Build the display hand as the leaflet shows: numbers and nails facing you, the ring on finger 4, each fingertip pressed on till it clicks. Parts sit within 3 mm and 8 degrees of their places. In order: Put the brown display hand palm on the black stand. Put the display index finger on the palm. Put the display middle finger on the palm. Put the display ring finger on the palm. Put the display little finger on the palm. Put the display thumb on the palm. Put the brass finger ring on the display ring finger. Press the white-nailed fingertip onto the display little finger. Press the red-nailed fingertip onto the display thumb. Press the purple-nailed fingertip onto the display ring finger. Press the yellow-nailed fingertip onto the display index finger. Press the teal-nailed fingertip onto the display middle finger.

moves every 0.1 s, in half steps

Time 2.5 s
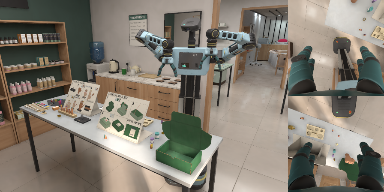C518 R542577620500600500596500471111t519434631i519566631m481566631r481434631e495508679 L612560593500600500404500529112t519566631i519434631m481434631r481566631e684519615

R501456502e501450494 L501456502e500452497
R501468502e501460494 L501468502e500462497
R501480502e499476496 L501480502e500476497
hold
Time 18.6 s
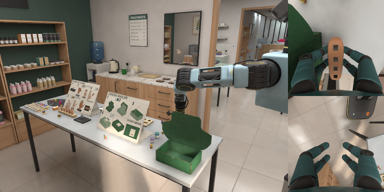C518 R705603587500600500417500444031t519476631i519524631m481524631r481476631e763553536 L553655534500600500554500584027t519521630i519478631m481478631r481521631e547555472

Lm500545470
Lt500470485
hold
L500498497500500500500
hold
L501494498
L501476498
L503452500
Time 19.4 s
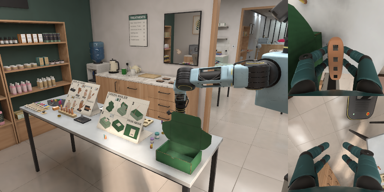C518 R705603587500600500417500444031t519476631i519524631m481524631r481476631e763553536 L553653534500600500554500584027t519521630i519478631m481478631r481521631e547554472

L502432501
L505418504
L508404509
Re497500503 L513388518e498444499
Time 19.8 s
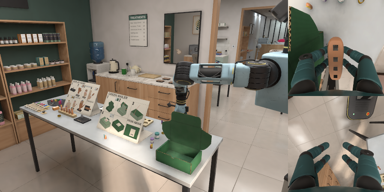C518 R705603587500600500417500444031t519476631i519524631m481524631r481476631e763553536 L554638536500600500554500584027t519521630i519478631m481478631r481521630e544547469

L518370522
L521354522497498500500
L524346509497490500500
L526342493498482499500
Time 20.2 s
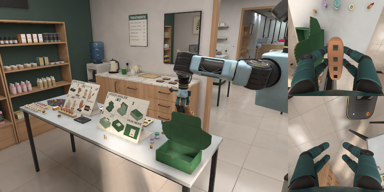C518 R705603587500600500417500444031t519476631i519524631m481524631r481476631e763554536 L557614539500600500551500586027t519521630i519478631m481478631r481521630e544536468

L526342477500478500500
L528344466500472500500e501430460
L531354448498456499500e502432450
L538368431498434499500e501438442
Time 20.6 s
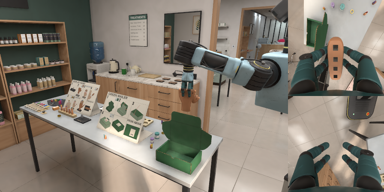C518 R705603587500600500417500444031t519476631i519524631m481524631r481476631e763554536 L562591534499600501537500593027t519521630i519478631m481478631r481521630e544524460

L543404409498410499500e495454427
L544442394498394499500e493468417
L541472392498390499500
L536484401497400497500
